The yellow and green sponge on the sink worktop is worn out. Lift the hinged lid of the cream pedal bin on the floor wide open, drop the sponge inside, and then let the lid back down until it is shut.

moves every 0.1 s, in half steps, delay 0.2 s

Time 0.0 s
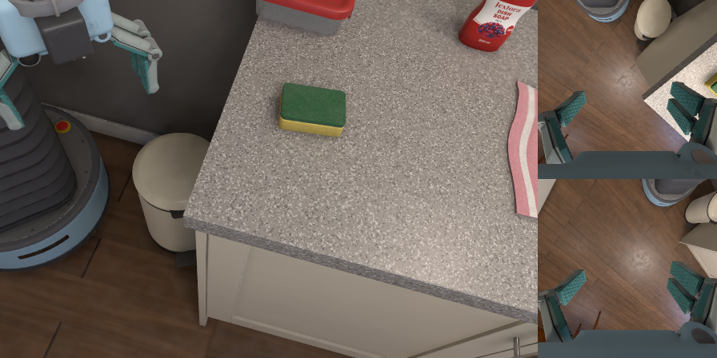C560 R334578249500600500585500552120e320540304 L466595321500600500585500552120e435547371

hold
R500502500 L500502500
R500506500e500506500 L500506500e500506500
R500512500e500514500 L500512500e500514500
R500520502e500524500 L500520502e500524500
R500526500e500528500 L500528500e500530500
R500534500e500536500 L500536500e500536500
R500540500e500542500 L500540500e500542500
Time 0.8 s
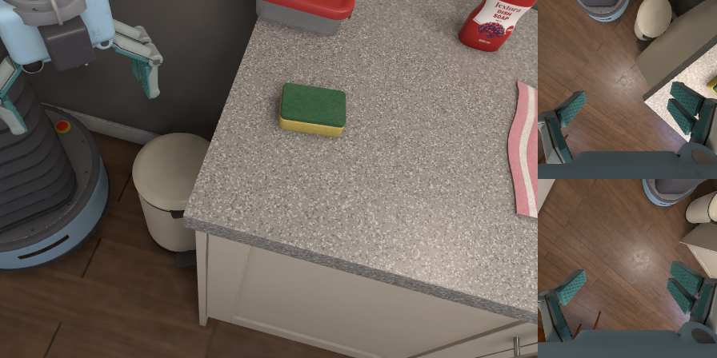C560 R334581249500600500585500552120e320542304 L466598321500600500585500552120e435550371

R500546500e500548500 L500546500e500546500
R500552500e500550500 L500552500e500550500
R500558502e500554502 L500558500e500552502
R500554502e500552502 L500554500e500550502
R500548500e500548500 L500546500e500548500
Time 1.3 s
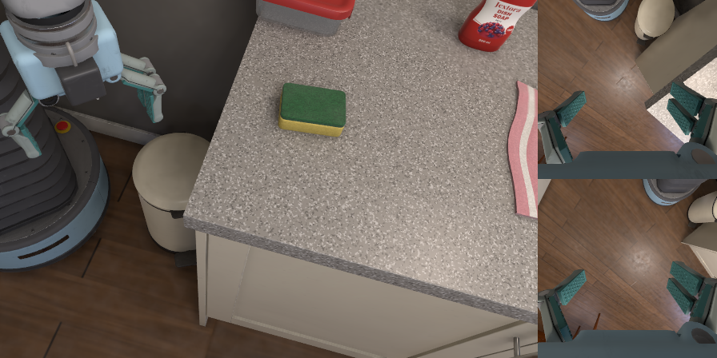C560 R334592249500600500585500552120e320553305 L466609321500600500585500552120e435561372

R500546500e500546500 L500544500e500548500
R500546500e500546500 L500546500e500548500
R500544500e500548500 L500546502e500548500
R500544500e500546500 L500544500e500548500
R500546502e500548500 L500546500e500548500
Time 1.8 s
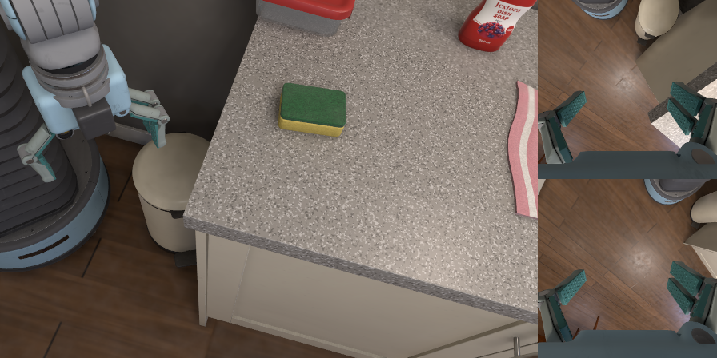C560 R334606249500600500585500552120e320566305 L466622321500600500585500552120e435573372

R500546502e500548500 L500546500e500546500
R500548500e500546500 L500548502e500546500
R500546500e500544500 L500546502e500546500
R500540500e500542500 L500540500e500542500
R500540500e500542500 L500540500e500542500
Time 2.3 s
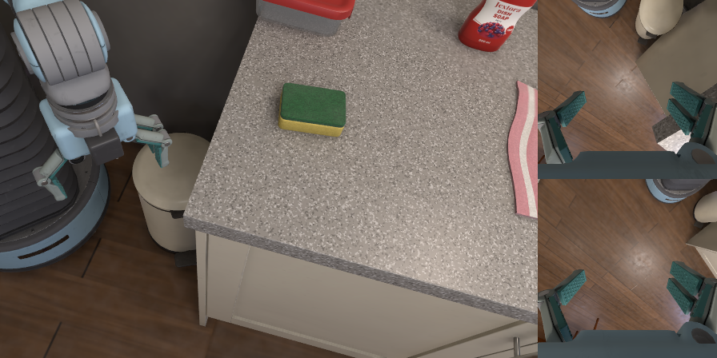C560 R334618249500600500585500552120e320578305 L466635321500600500585500552120e435586372

R500544502e500544500 L500544500e500544500
R500544502e500544500 L500544500e500544500
R500542500e500542500 L500542500e500542500
R500540500e500540500 L500540500e500542500
R500544500e500544500 L500544500e500544500
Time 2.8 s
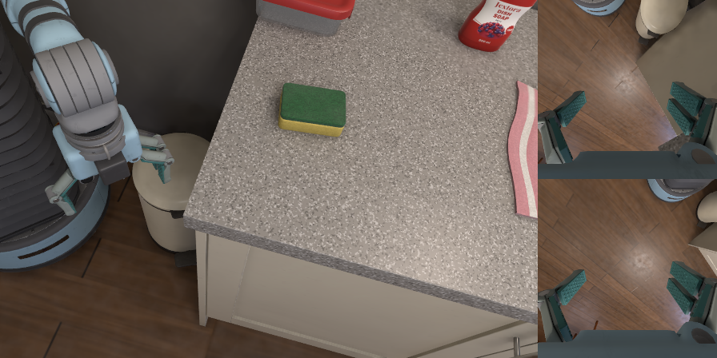C560 R334629249500600500585500552120e320590305 L466646321500600500585500552120e435597372

R500546500e500546500 L500546500e500546500
R500548500e500548500 L500548502e500548500
R500542500e500546500 L500544500e500546500
R500546500e500548500 L500546500e500548500
R500548502e500548500 L500546500e500548500
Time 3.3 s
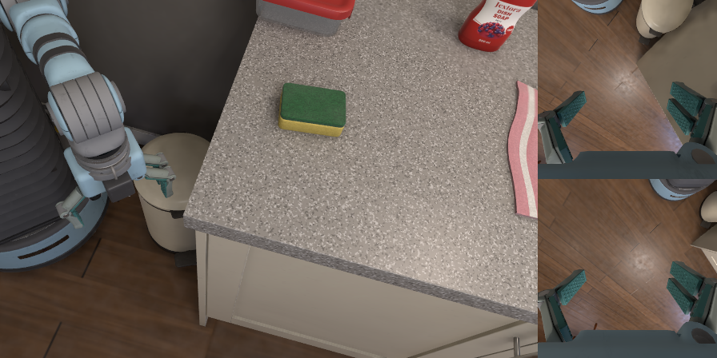C560 R334640249500600500585500552120e320601305 L466657321500600500585500552120e435608372

R500546502e500546500 L500546502e500546500
R500542500e500542500 L500544500e500544500
R500544500e500544500 L500546500e500546500
R500546500e500546500 L500544500e500546500
R500548500e500548500 L500548500e500548500
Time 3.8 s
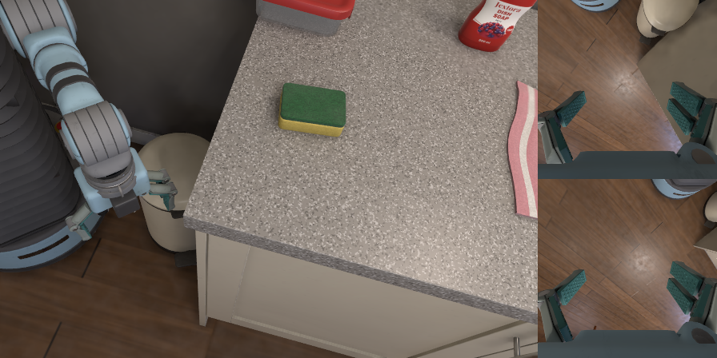C560 R334652249500600500585500552120e320613305 L466669321500600500585500552120e435620372

R500546500e500546500 L500546500e500546500
R500544500e500546500 L500546502e500548500
R500546502e500548500 L500546502e500548500
R500544502e500546500 L500544500e500546500
R500540500e500544500 L498540500e500544500
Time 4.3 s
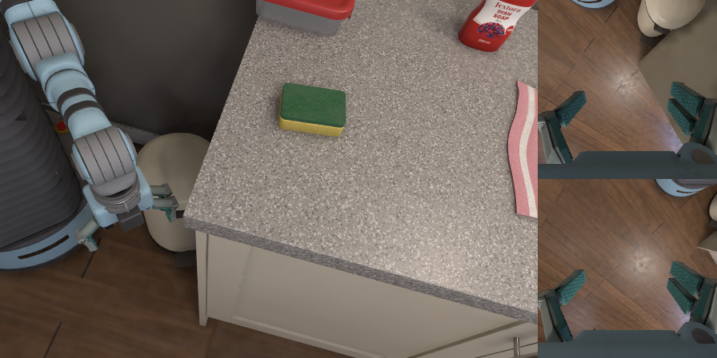C560 R334664249500600500585500552120e320625305 L466681321500600500585500552120e435632372

R500532500e502538498 L498532500e500542498
R500526500e500530498 L500526500e500532500
R500518500e500520500 L500518500e500518500
R500510500 L500510500e500508500
hold
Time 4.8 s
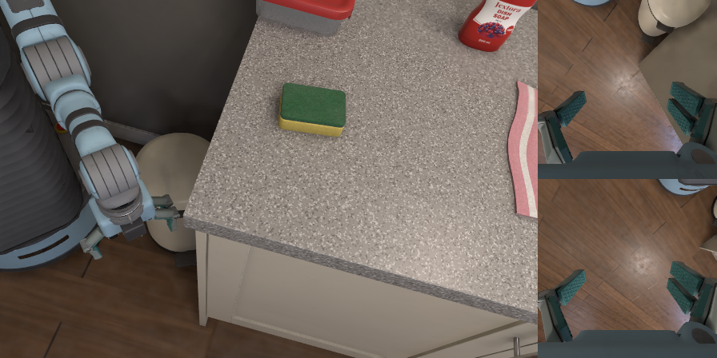C560 R334673249500600500585500552120e320635304 L466690321500600500585500552120e435643371

hold
hold
R500504500 L500504502
R500514500e500514500 L500514502e500512500
R500522502e500522500 L500522500e500520500
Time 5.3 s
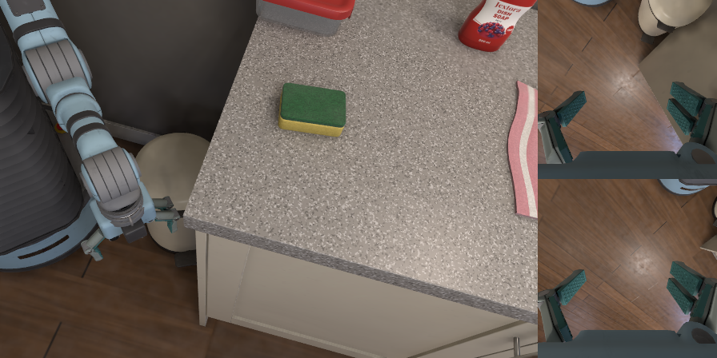C560 R334675249500600500585500552120e320636304 L466691321500600500585500552120e435644371

R500522502e500524500 L500522500e500522500
R500510500
hold
hold
hold
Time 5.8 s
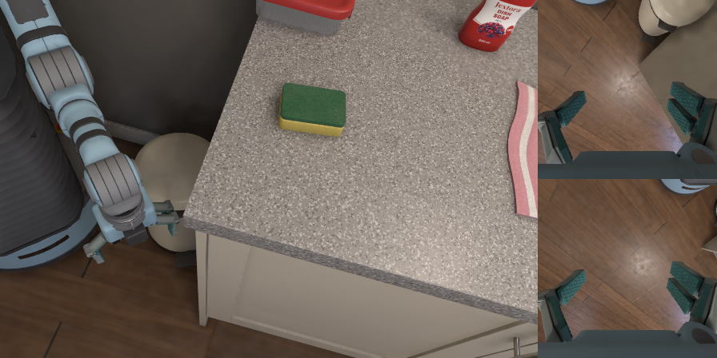C560 R334678249500600500585500552120e320640304 L466695321500600500585500552120e435648371

L504528513503504496500
L509556530505508493494
L513586547508514489500
L515604557508516485491
L516612565507518483500
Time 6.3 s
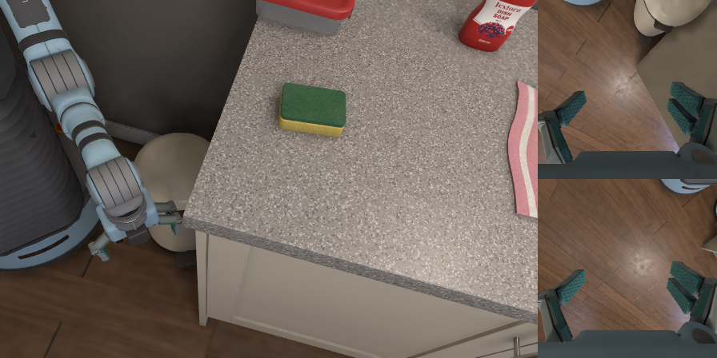C560 R334678249500600500585500552120e320640304 L467702325503600502587496549118e434652373

L518610568507520481496
L519612572507522481500
L519610574507524479500
L521608574506526475497
L522608576507530471500
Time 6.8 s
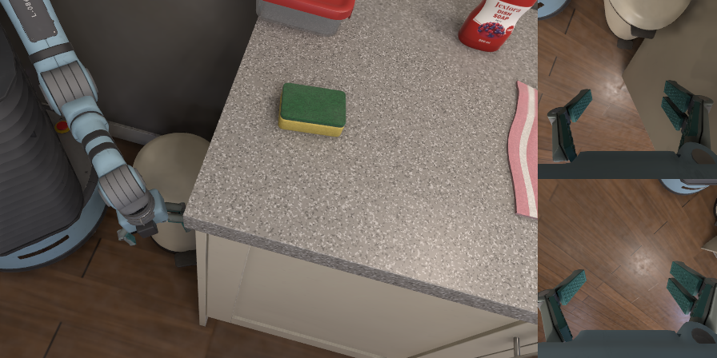C560 R334678249500600500585500552120e320640304 L471730341518598507593480532107e429672386

L521598570503532466500
L520588564502534462500
L516568551501530466500
L511546536500524476500
L505524519500514486500
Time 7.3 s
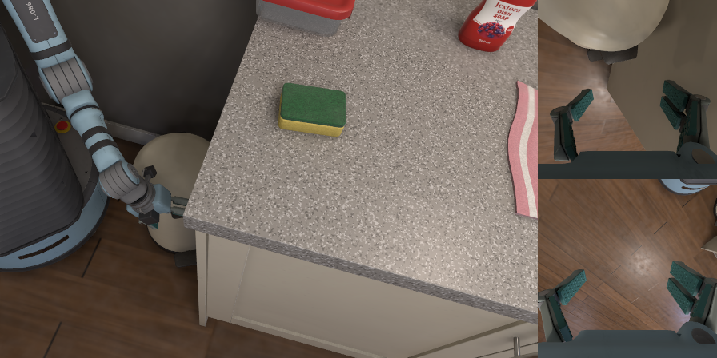C560 R334678249500600500585500552120e320640304 L477756359545589503589455505104e420686404

hold
hold
hold
L509516509499494494493
L515530519500490488488
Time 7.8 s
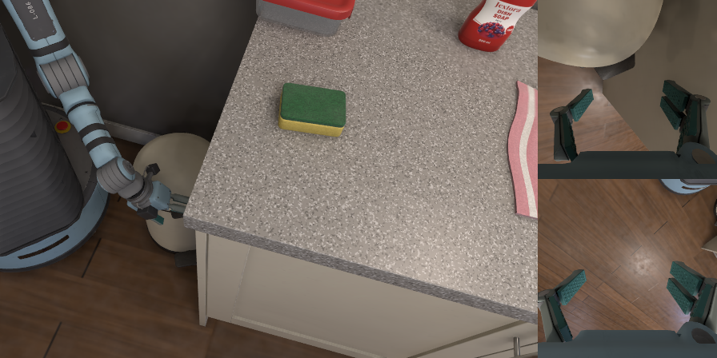C560 R334678249500600500585500552120e320640304 L478760362553585499585447498104e416689410

L518538525501488484500
L518536525499488484500
L515528521498490486500
L510520516500492490500
L503502509499494496500
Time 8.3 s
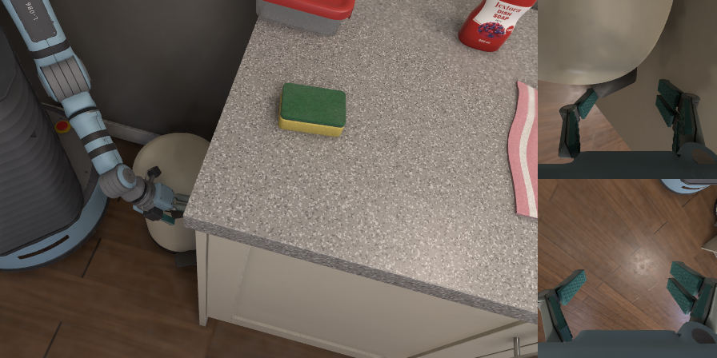C560 R334678249500600500585500552120e320640304 L482768367562578504578438505092e418688406

L499484504494492499497
L497468506490488498500
L496456510486482498492
L494444515480472497500
L493436521474464496494
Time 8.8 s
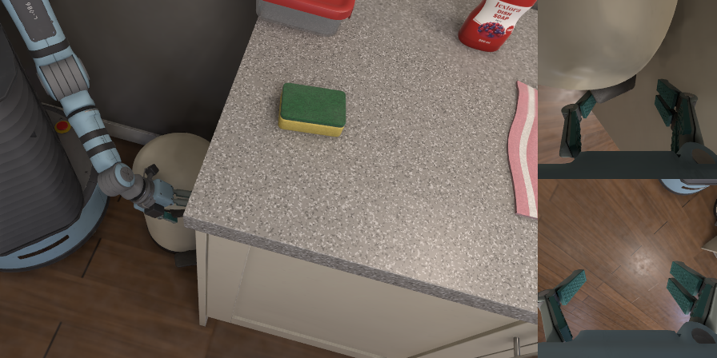C560 R334678249500600500585500552120e320640304 L482765369564577505575436515087e417688408

L488432526468458495500
L489430531468456495494
L485426534468454495500
L484424538469452493492
L481424544471452493500
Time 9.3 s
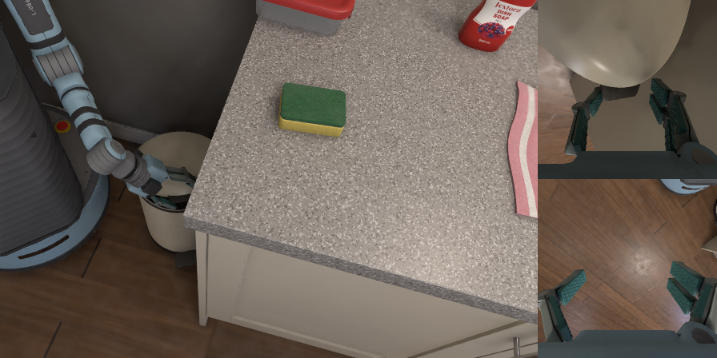C560 R334678249500600500585500552120e320640304 L478748375563577506563444554072e410693420

L478422549471452493491
L475420557473454492500
L474420565476454488491
L471422570480456489500
L472430575484458487490
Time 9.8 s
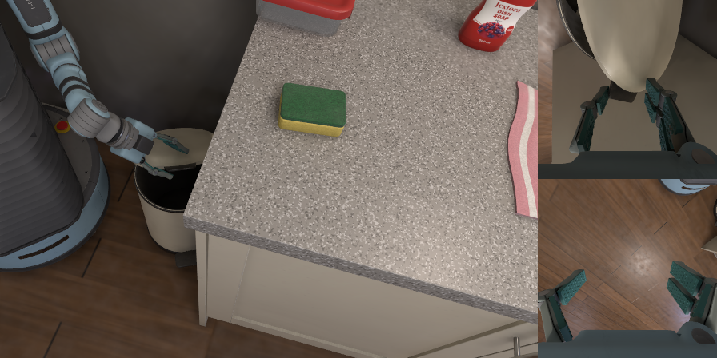C560 R334678249500600500585500552120e320640304 L472727387564576510532462586055e406694431

L471434582488460486500
L470440588491460482491
L472450591495460481500
L471460595497458477500
L475472597498458473500
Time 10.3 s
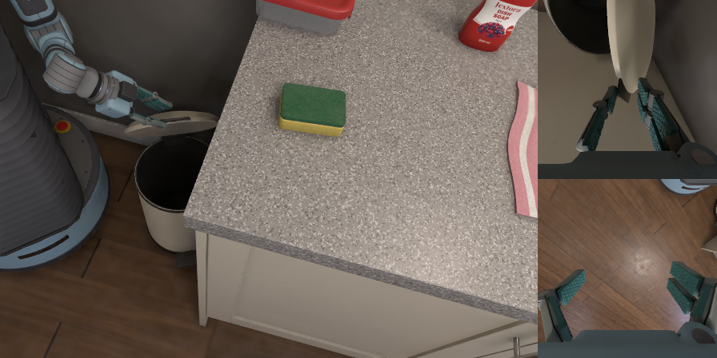C560 R334678249500600500585500552120e320640304 L464710407568571521497474597033e400693443

L479484594498462471504
L484492587496466471500
L488498575496470473503
L491500559496474477500
L493502543497480483500
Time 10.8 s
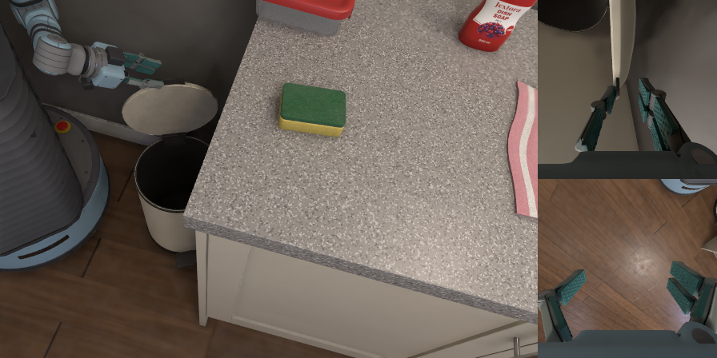C560 R334678249500600500585500552120e320640304 L458705430572556540462484591038e390689457

L496502524
L498500510501496496500
hold
L500500500
L502496500500498500520
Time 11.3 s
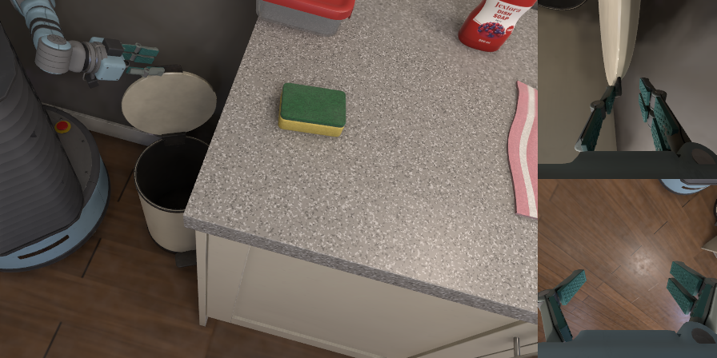C560 R334678249500600500585500552120e320640304 L457705438573550547451490587038e388685463

L512476498505494493500
L528452492513488484524
L541428470516488478500
L549412447513494480505
L554408427510502487500
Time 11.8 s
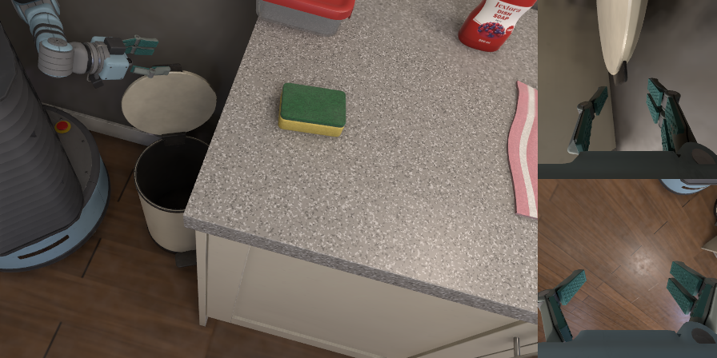C560 R334678249500600500585500552120e320640304 L460699436573542553446489583063e391688459

L557416418507512495504
L561424410506520501500
L562426404507524505505
L558428402509526509500
L554430399509528509505
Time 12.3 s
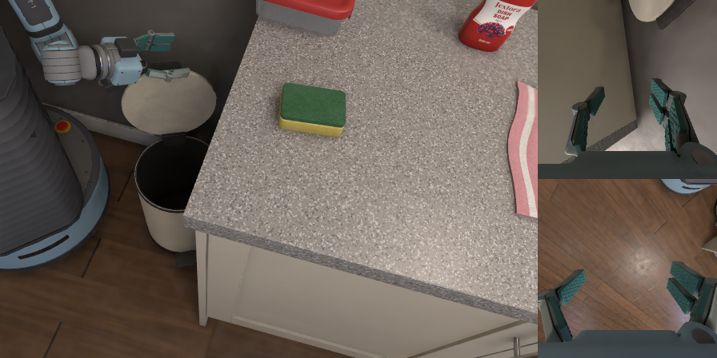C560 R334678249500600500585500552120e320640305 L475677417579535551451486586075e406694433

L549428396508530511500
L543428395508528511505
L535428392506526511500
L528426389506526511506
L517424389506526511500
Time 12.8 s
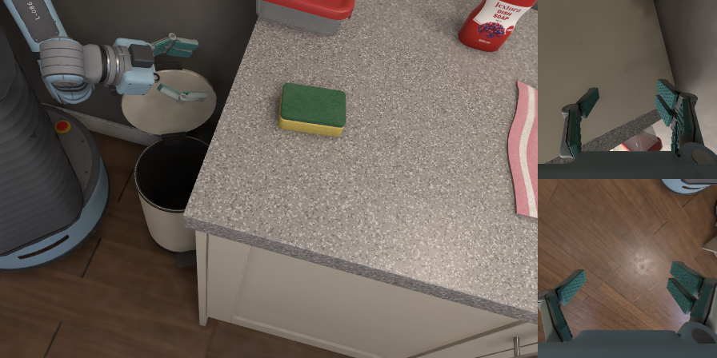C560 R334678249500600500585500552120e320640304 L487659391584541536472475593089e421686404

L507420390504524511506
L499416392503522509500
L494414396501522506508
L493412402499520504500
L500406407495518503505
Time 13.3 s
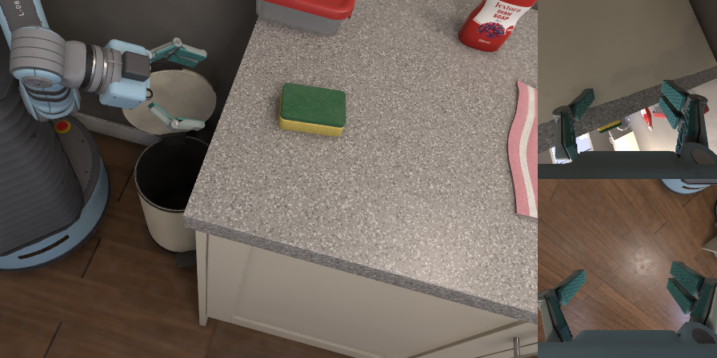C560 R334678249500600500585500552120e320640305 L490639363584548524491468594103e424666377

L529406421488518502500
L561414447481518503500
L594426478481516507500
L608438507484516514500
L605448527489518520500
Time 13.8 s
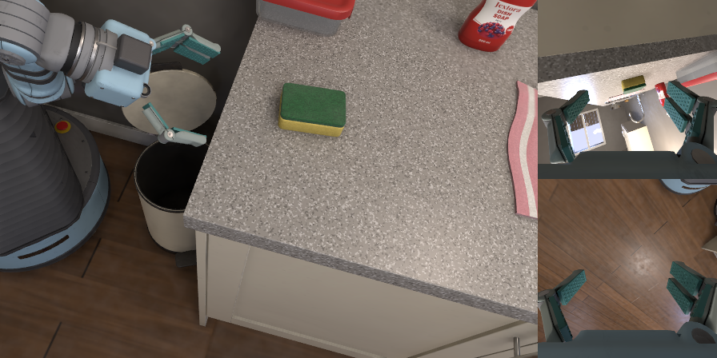C560 R334678249500600500585500552120e320640304 L497617344584553510504474597113e430640366

L589452536494518527500
L558464531498516524500
L531476521499512520500
L511488510
L504494503
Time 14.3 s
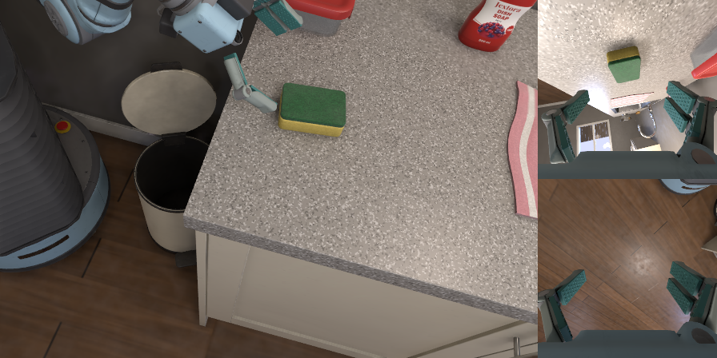C560 R334678249500600500585500552120e320640304 L519606351572569499519481596113e450615377

hold
L500500500500502500500
L500500500
hold
hold
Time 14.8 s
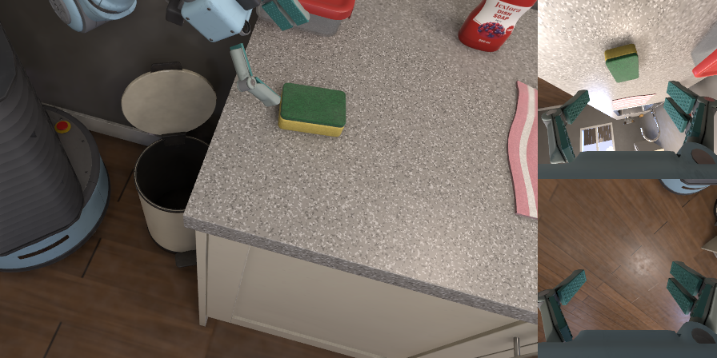C560 R334678249500600500585500552120e320640304 L520605351570571497522482596113e451611379

L514520498
L529542496
L541562496
L543564497
L539558498498500498500
L531546499
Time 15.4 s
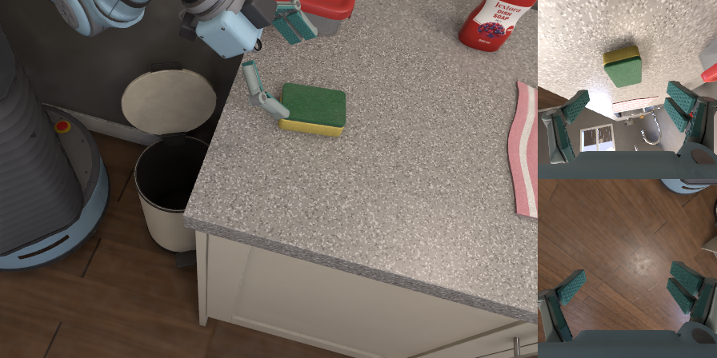C560 R334678249500600500585500552120e320640304 L525613351570571497522482596113e453614381

L524536500
L518528499
L510516500
L504506501
hold
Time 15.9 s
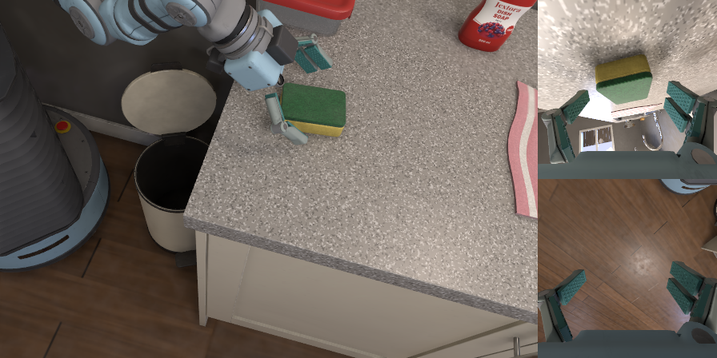C560 R334678249500600500585500552120e320640304 L532624350571571497522483596113e456620383

L500500502500500500460
L500500500500500500460
L500500500500500500460
L500498500500500500460
L500498502500500500460
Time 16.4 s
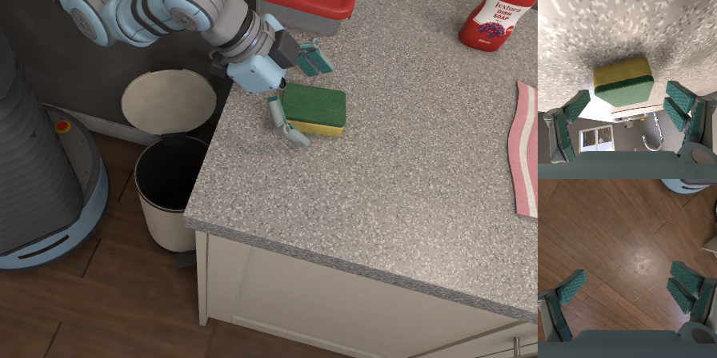C560 R334678249500600500585500552120e320640304 L533625350571571497522483596106e456621383

L500498502500500500472
hold
L500504498
L500504498
hold
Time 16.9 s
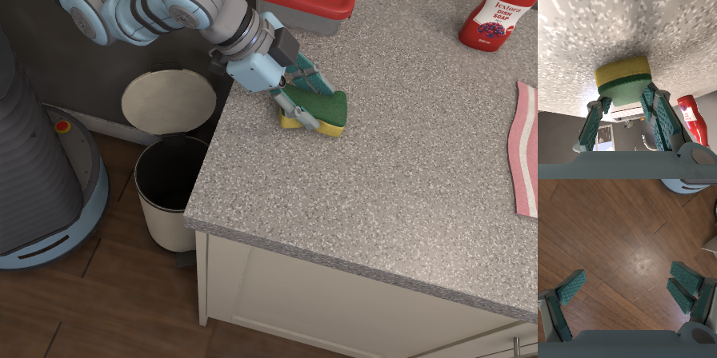C560 R334678249500600500585500552120e320640304 L533625350571571497522483596045e456620383

hold
L500474500
L496442497
L478416486499500496500
L452408470498500490500
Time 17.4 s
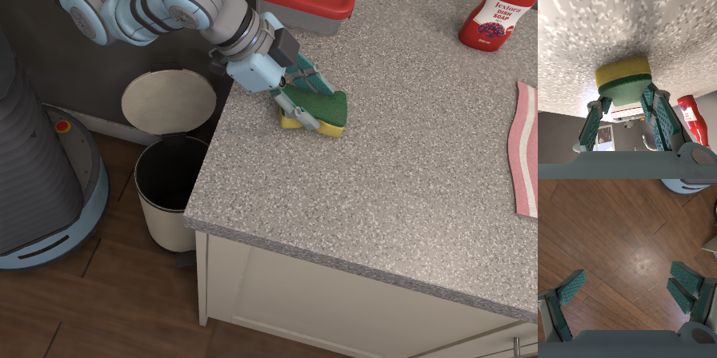C560 R334678249500600500585500552120e320640304 L533623350571571497522482596044e456619383

L425428450
L406456431500498500500
L397482423501498504500
L391496422503498507500
L390510428505500509500
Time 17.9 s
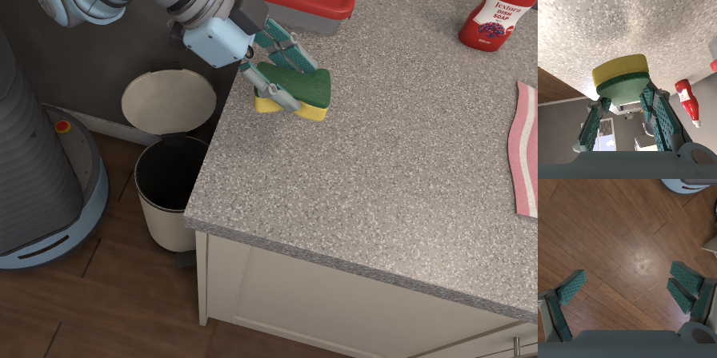C560 R334678249500600500585500552120e320640304 L519605341573568497521483596044e447606376

L385520431507500509500
L387534436509498507500
L392548442509498507500
L399568448509498507500
L410584455509498509500
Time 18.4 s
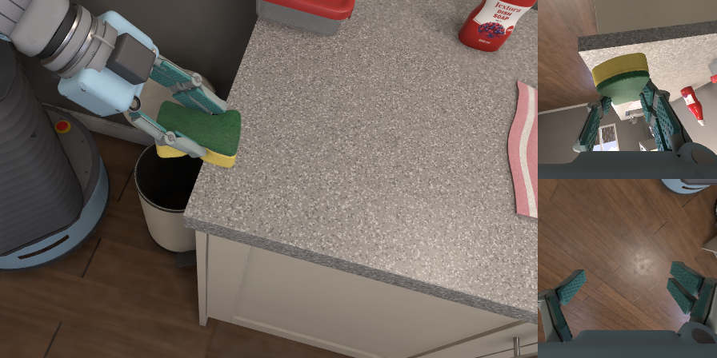C560 R334678249500600500585500552120e320640304 L491608323570572501520479596044e430602366

L428606466508496511500
L447618476506494515500
L469628489503494517500
L486632500503492517500
L500636512501490516500
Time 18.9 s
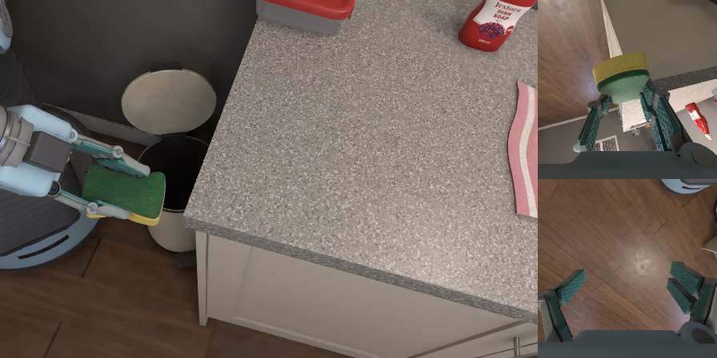C560 R334678249500600500585500552120e320640304 L470631312564576509518473595044e419611360

L510630524501488516500
L516626537500488514500
L519622546500488512500
L520620556502486510500
L522616564503486509500
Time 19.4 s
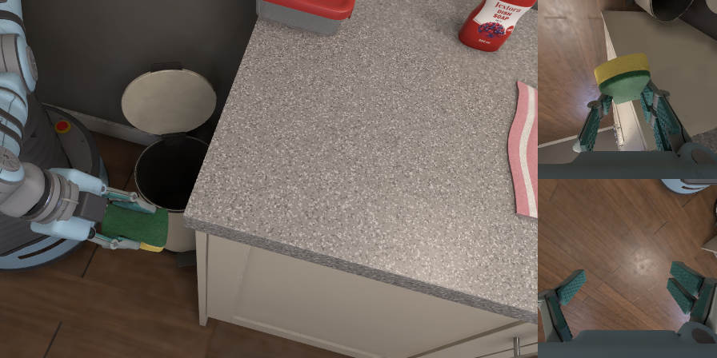C560 R334678249500600500585500552120e320640304 L470664316552584516513474596044e421634361

L521608572503486507500
L520606580505484505500
L517598586506484503500
L514592591508484501500
L510588601508484499500
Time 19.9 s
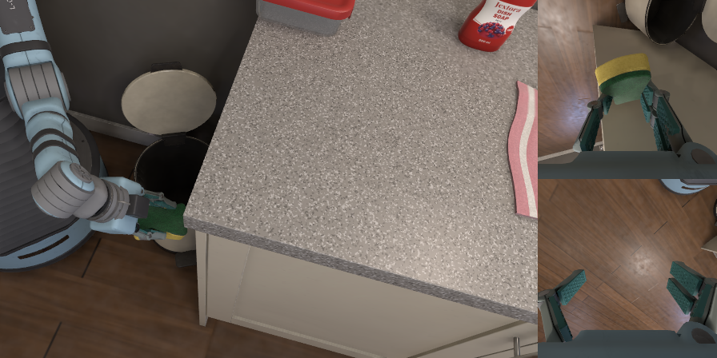C560 R334678249500600500585500552120e320640304 L476694333544587523503473596044e424658372

L506582602508484499500
L501580609510486498500
L499574609513486496500
L494568614513486496500
L488564614511486496500
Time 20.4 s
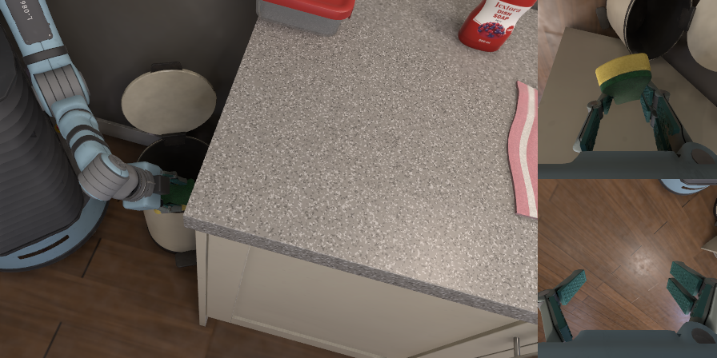C560 R334678249500600500585500552120e320640304 L478716358540585534491467594044e424677389

L482564617511486494500
L478566616511486492500
L476570612506490487500
L475576597500494486500
L479586570494500485500
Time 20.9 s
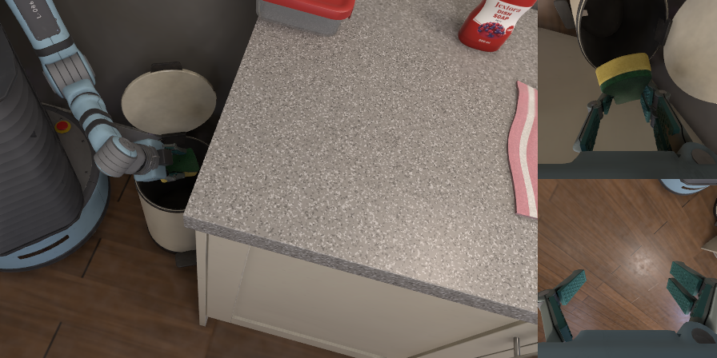C560 R334678249500600500585500552120e320640304 L475733388540579546478460589044e419689412

L488590537490506488500
L494590513491506493500
L496580501494504497500
L497564495
L497548495498502502540
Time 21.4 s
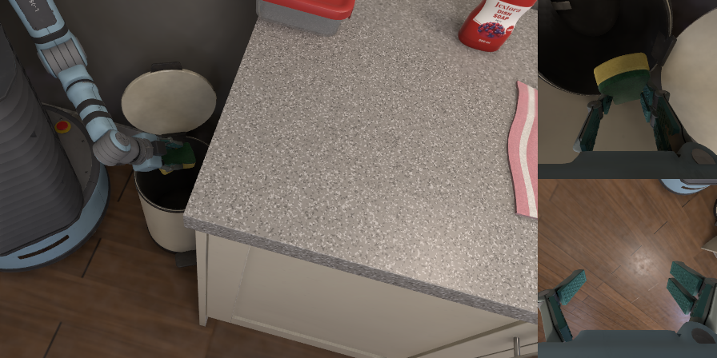C560 R334678249500600500585500552120e320640304 L471755403549576542474466590044e411693426

L499524496498500502540
L498508498498500502540
L500500498498500502530
hold
hold
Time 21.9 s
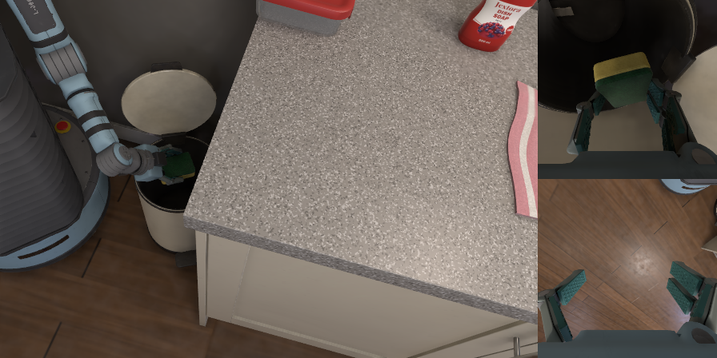C560 R334678249500600500585500552120e320640304 L470766403549576542474467591074e412693422

hold
hold
hold
hold
L500472502503500492497
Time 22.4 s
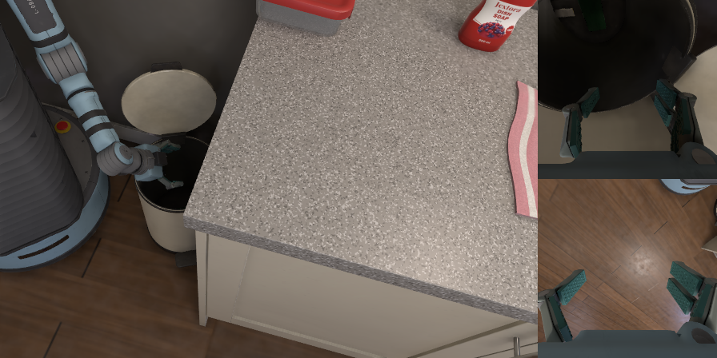C560 R334678249500600500585500552120e320640304 L471766403549577541474468591088e412693422

L501438504506500487491
L500404510507498479500
L503378517510494473494
L507366519511494471500
L511360520511494471495
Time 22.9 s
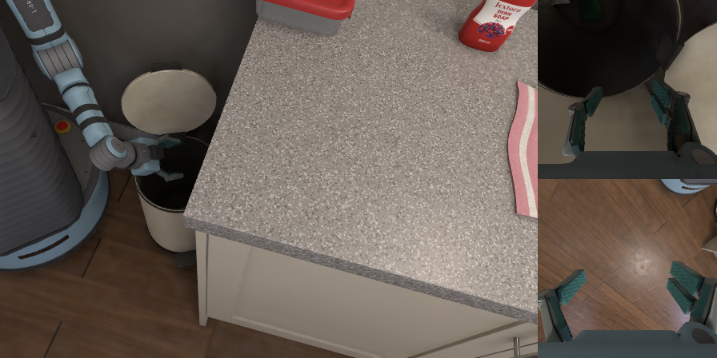C560 R334678249500600500585500552120e320640304 L470754403555572543472468590079e408694426

L513362522509494471500
L512364524509496471494
L509364534509496469500
L503370547507494469496
L489386571505490468500
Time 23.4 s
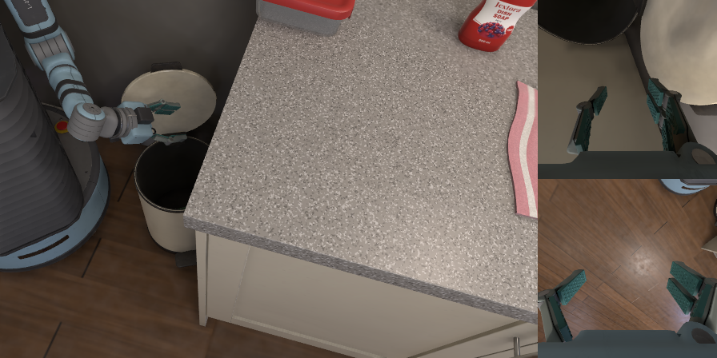C560 R334678249500600500585500552120e320640304 L472719408568556547462471588061e403694432

L472410591503484470500
L453454604496482475500
L444498600489484482490
L448530571486492496500
L461544530489502508485
